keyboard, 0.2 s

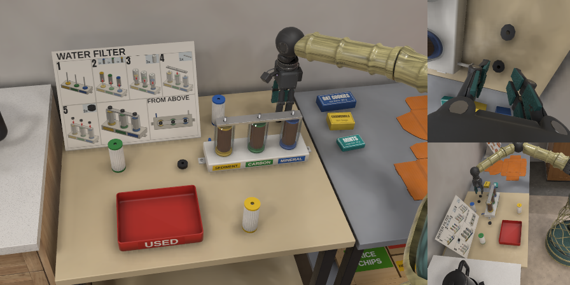R 242 1059 1280, 0 100 0, -16 0 99, 46. Camera 1132, 2 70 72, 100 -2 0

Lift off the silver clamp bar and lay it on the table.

> a5 r44 s7
